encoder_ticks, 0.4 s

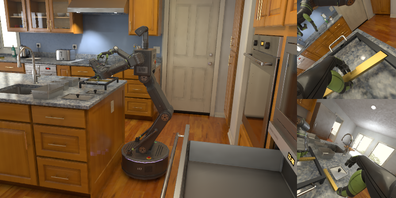R joints 52 50 -20 81 95 -68 -25, 590 -302 1131, 24 43 -87, 73 51 45, 73, tips 15 3 125, 24 90 125, 6 92 125, -10 40 66, -22 39 60. L joints 64 19 -59 79 85 -76 -39, 504 -7 974, -1 0 -100, -1 100 0, 24, tips 15 -24 125, 24 -63 125, 6 -63 125, -10 -43 56, -22 -42 51. Torso joints 470. Base. Camera -500 2391 1487, 19 -94 -27, -98 -20 2
2639,2619,1825,2966,3125,1278,1765,73,15,3,125,24,90,125,6,92,125,-10,40,66,-22,39,60,2777,2265,1376,2952,3015,1181,1599,24,15,-24,125,24,-63,125,6,-63,125,-10,-43,56,-22,-42,51,470,0,0,2048

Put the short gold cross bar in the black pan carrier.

2704,2533,1655,2998,2807,1320,2088,40,15,21,124,24,76,125,6,73,125,-10,40,66,-21,39,60,2794,2265,1384,2958,3023,1165,1613,36,15,-21,125,24,-72,126,6,-72,125,-10,-40,61,-21,-39,56,470,0,0,2048
